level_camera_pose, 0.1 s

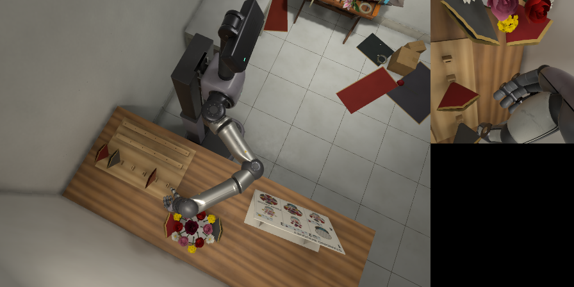R -184 1108 38, -44 56 70, -29 65 -70, 32, tips 13 17 104, 18 62 105, 3 61 105, -10 62 102. Base. Camera 1427, 1 97 23, 100 -1 0
R454777259456556570471565430032t500500500i500500500m500500500r500500500 B500500500

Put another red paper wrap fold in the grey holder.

R449776263466555576451558436033
